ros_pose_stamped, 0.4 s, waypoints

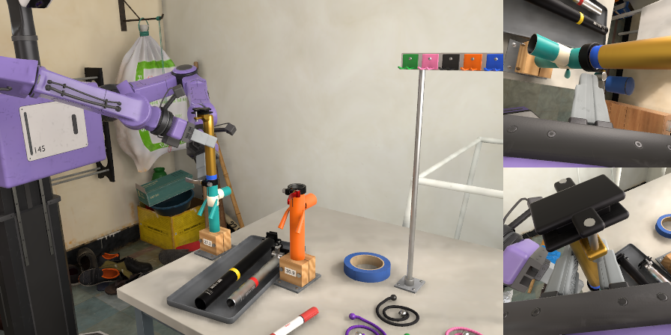R 552 141 315, 39 80 -46, 90 -44 0, 27. L 515 159 212, 45 -62 -64, -8 -75 66, 0. Camera 1297 -812 576, -52 81 -27, 85 53 -3
right_pose: {position: {x: 0.5519, y: 0.1409, z: 0.3148}, orientation: {x: -0.726, y: -0.450, z: -0.442, w: 0.275}}
right_gripper: {position: 0.0267}
left_pose: {position: {x: 0.5149, y: 0.1593, z: 0.2115}, orientation: {x: 0.906, y: 0.044, z: 0.232, w: 0.352}}
left_gripper: {position: 0.0000}

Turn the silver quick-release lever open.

right_pose: {position: {x: 0.5525, y: 0.1408, z: 0.3149}, orientation: {x: -0.726, y: -0.449, z: -0.442, w: 0.276}}
right_gripper: {position: 0.0000}
left_pose: {position: {x: 0.4882, y: 0.1271, z: 0.2101}, orientation: {x: 0.906, y: 0.044, z: 0.229, w: 0.354}}
